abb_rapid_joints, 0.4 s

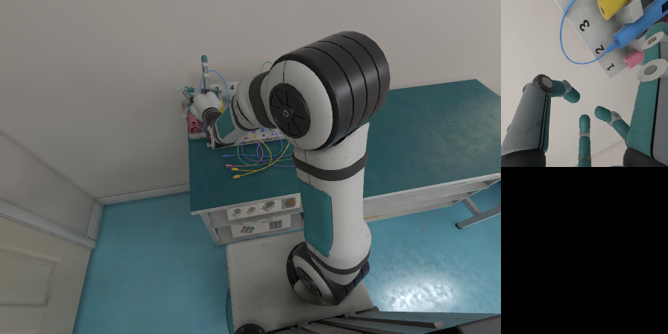R joints -26 17 126 16 -50 -96, 676 250 292, 96 25 -8, -25 97 5, 33, tips 0 -25 133, 112 -36 129, 14 20 132, -14 20 132, -113 -37 129. Torso joints 622. Base. Head -10 56. Camera 12 176 756, 55 -10 -83, -17 -99 0
MoveAbsJ [-26.5,17.4,125.8,15.6,-49.6,-96.1], vmax, fine, tool0;
g_MoveTo 33.1;
Set_thumb [0.0,-24.7,132.6];
Set_index [112.4,-36.2,129.4];
Set_middle [14.3,19.8,132.4];
Set_ring [-14.0,20.0,132.4];
Set_little [-112.7,-37.0,129.2];
Set_torso [621.8];
Set_base [0.0,0.0,0.0];
Set_head [-9.8,55.8];

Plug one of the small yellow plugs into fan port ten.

MoveAbsJ [-23.6,7.4,130.4,10.4,-27.4,-71.9], vmax, fine, tool0;
g_MoveTo 26.8;
Set_thumb [0.0,-22.7,131.6];
Set_index [112.3,-36.2,129.5];
Set_middle [13.5,17.8,132.5];
Set_ring [-13.3,18.0,132.5];
Set_little [-112.6,-37.0,129.3];
Set_base [0.0,0.1,0.0];
